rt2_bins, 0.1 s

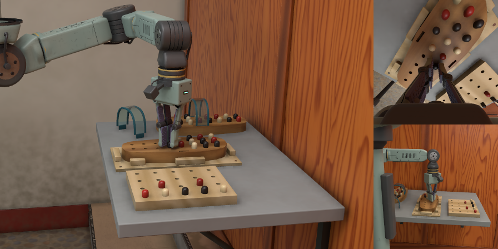R 644 -200 57, 0 0 -100, 69 -72 0, 11. Camera 483 -1427 465, 15 95 -29, 99 -15 3

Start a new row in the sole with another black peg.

0 128 128 126 128 128 128 255
